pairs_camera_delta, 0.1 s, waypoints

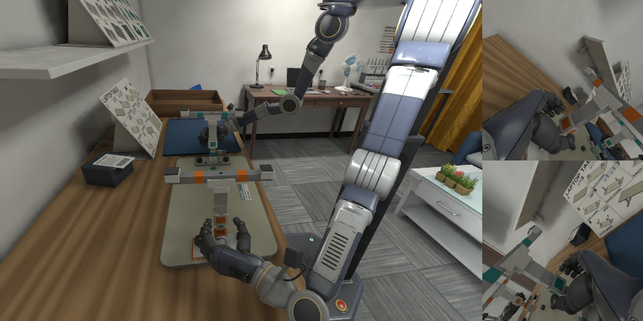R -117 -89 905, 13 51 -85, -99 2 -14, 49, tips 15 15 124, 21 79 126, 4 79 125, -12 79 121, -28 81 109. L -42 147 508, -21 -50 84, 98 -6 21, 48, tips 15 -15 124, 21 -79 126, 4 -79 125, -12 -79 122, -27 -81 109. Base. Camera 1298, 5 -86 -51

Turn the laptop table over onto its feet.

R: position x=+1 y=+6 z=-12 rotation rx=-0.1 ry=+0.0 rz=+0.0 grip=+1 thumb thumb_x=+0 thumb_y=+0 thumb_z=+0 index index_x=+0 index_y=+0 index_z=+0 ring ring_x=+0 ring_y=+0 ring_z=+0 little little_x=+1 little_y=+0 little_z=+0 | L: position x=-3 y=-8 z=+14 rotation rx=-0.1 ry=+0.0 rz=+0.0 grip=-1 thumb thumb_x=+0 thumb_y=+0 thumb_z=+0 index index_x=+0 index_y=+0 index_z=+0 middle middle_x=+0 middle_y=+1 middle_z=+0 ring ring_x=+0 ring_y=+0 ring_z=+0 little little_x=+0 little_y=+0 little_z=+0 | base forward=+0 left=+1 turn_left=+0.0
